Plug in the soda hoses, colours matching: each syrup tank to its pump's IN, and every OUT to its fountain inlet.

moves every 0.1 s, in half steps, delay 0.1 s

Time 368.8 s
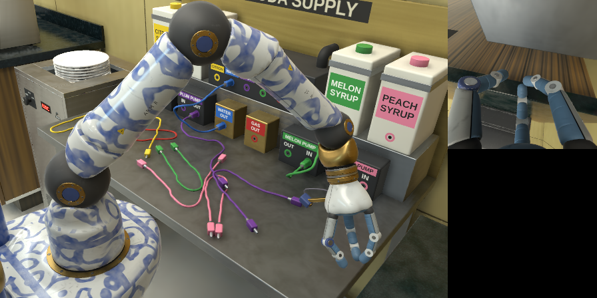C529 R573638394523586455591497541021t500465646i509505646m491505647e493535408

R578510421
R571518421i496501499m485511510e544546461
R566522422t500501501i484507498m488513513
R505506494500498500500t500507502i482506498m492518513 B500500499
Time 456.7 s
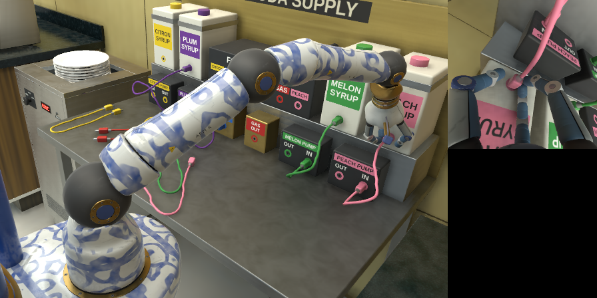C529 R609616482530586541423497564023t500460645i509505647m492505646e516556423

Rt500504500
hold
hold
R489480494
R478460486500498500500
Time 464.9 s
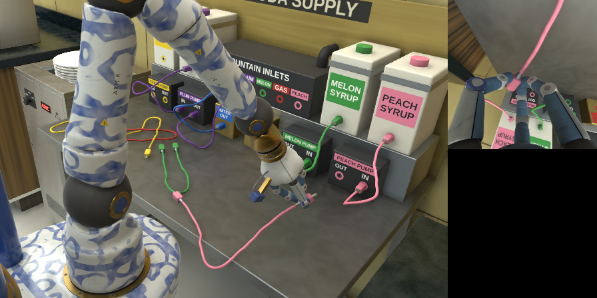C529 R547631433547586520465497594008t500474646i504502647m495502648e464518402

R512514497500476500500t500521490i472484475m530484474
R522522507500466500500t500519492i474486479m527486478
R535526516501454498500e576518472
R550528537501452498500t500522490i472484475m530484474e590528473
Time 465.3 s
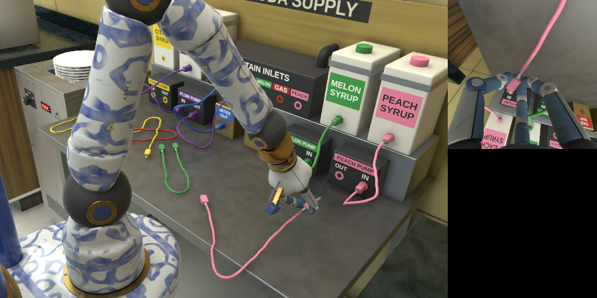C529 R551635434542586529446497584008t500474646i504502647m495502648e472519399

R566524565503460500500t500525488i469483471m533483470e598540489
R574522588502472501500t500527486i467482467m535481466e591546516
R574518595500486500500e573546542
R560518593e554542558
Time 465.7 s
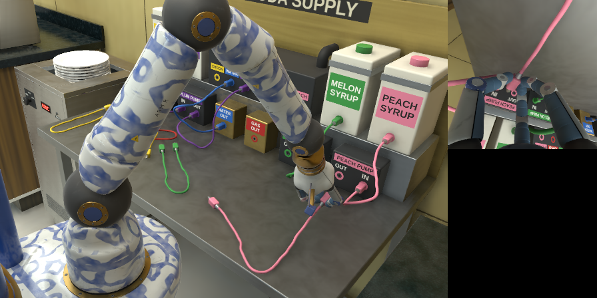C529 R565641449532586540427496568008t500474646i504501647m495501648e492527397

R545522584e540538560
R530526573e531534556
R519528562e524532548
R510528553t500525488i469483471m533483469
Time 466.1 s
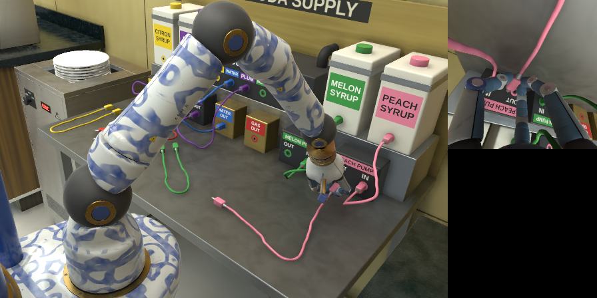C529 R574646465532586540426496567008t500474646i504502647m495501648e501535410

R505526544t500522490i472484475m530484474
R502518531t500519492i475486479m527486478
hold
hold
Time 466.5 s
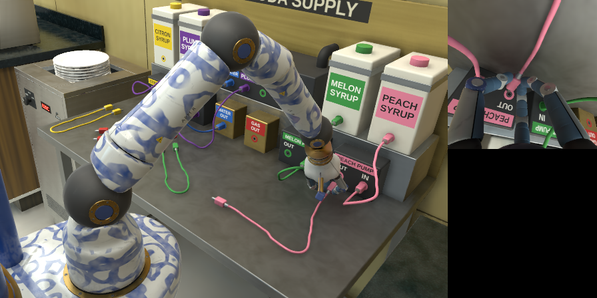C529 R575650474532586540426497567008t500474646i504502647m495502648e505540417

R500500500
hold
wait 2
R500498503495500506500
R500496507489498512500t500521491i473485477m529485476
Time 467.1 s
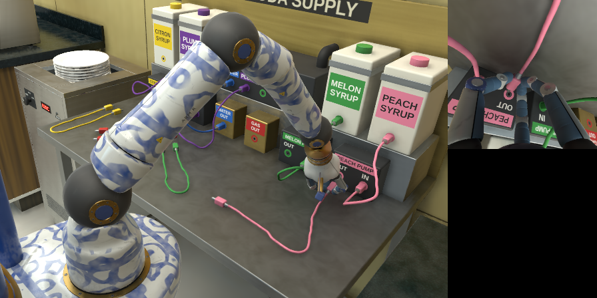C529 R575650474533586540426497567008t500474646i504502647m495501648e505540417

R499492512481498516500
R500490510476498519500t500524489i470484473m532483472
R502490511472496521500t500526487i468482469m534482468
R503492510472496524500t500527486i467482468m535481466e504546558
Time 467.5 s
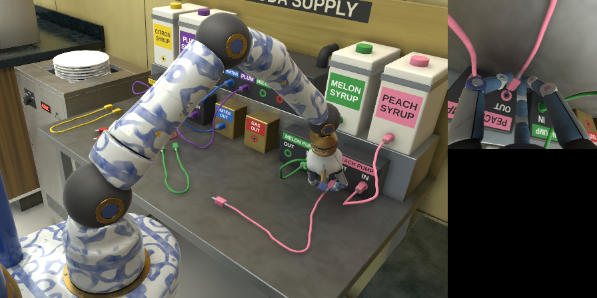C529 R575649475522593530425496566008t500474646i504502647m495501648e502543427

R503494510473498522500e512550547
R503494512480498517500e518548533
R509496512487500510500t500527486i467482467e516538519
R510498513495500504500t500525488i469483471m533482470
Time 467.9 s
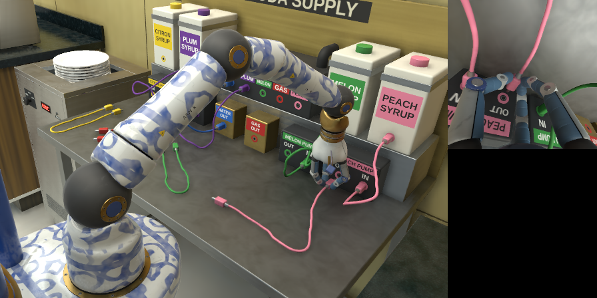C529 R575648477506599513424497565008t500474646i504502647m495501648e504553436

R510500513t500522490i471484475m531484474
R510500513t500519492i474486479m528486478
R510500510
R507500508
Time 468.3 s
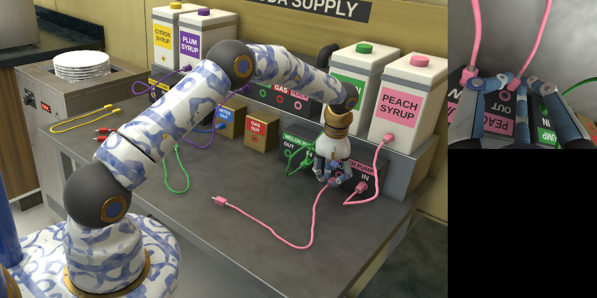C529 R577647479505599510424497565008t500474646i504502647m495502648e506557438

R507500508
R505500506501500498500
R502500504508500493500
R499500502514502488500
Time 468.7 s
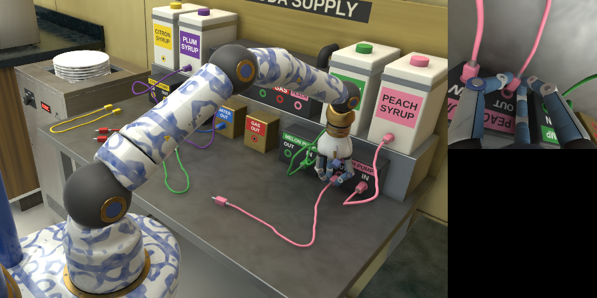C529 R579648481505599511424497565008t500474646i504502647m495502648e507559439

R500498500519504484500
R500500500522502481500
R500500500522502481500
R500498500520504480500t500522490i471484475m531484474
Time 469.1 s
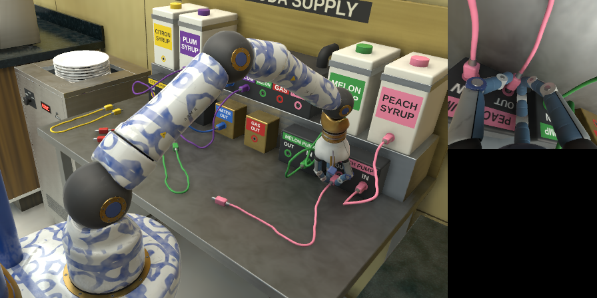C529 R579648481516596523425496566008t500474646i504502647m495502648e504551434

R500498500519504482500t500525488i469483471m533482470
R500498500516502485500t500528486i466481467m536481465
R502498501510500490500
hold
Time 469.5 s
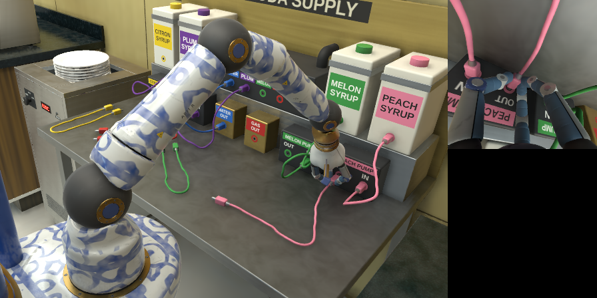C529 R579648481528589535426497567008t500474646i504502647m495502648e503545428

hold
R503492502
R505488504
R506490509
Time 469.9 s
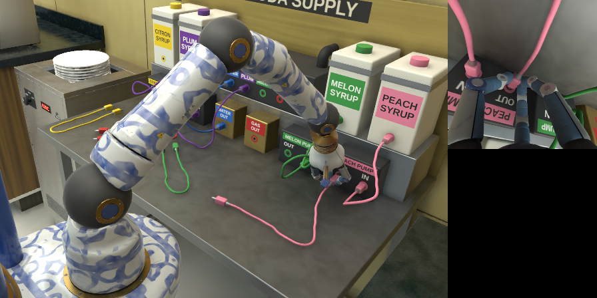C529 R579648481529588537426497567008t500474646i504502647m495502648e503544426

R509494514
R511496518
R513496520
R513496522m535481466
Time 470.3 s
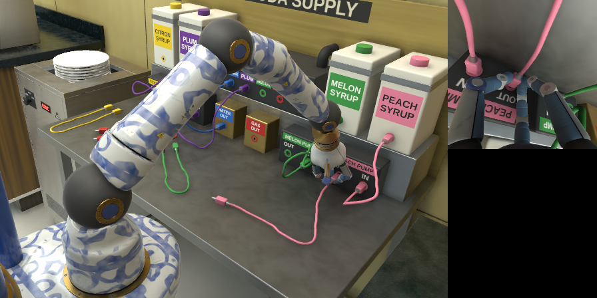C529 R580647483529588536426497567008t500474646i505501647m495501647e503545428

R512496521
hold
R506500515
R501498506
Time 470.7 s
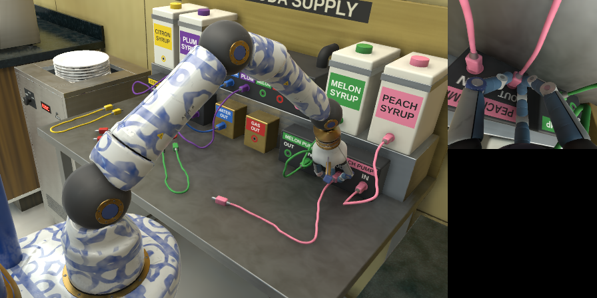C529 R581647484530588536426497568008t500474646i506501647m497501647e503546429

R497498498
R495498496
R497498498
hold
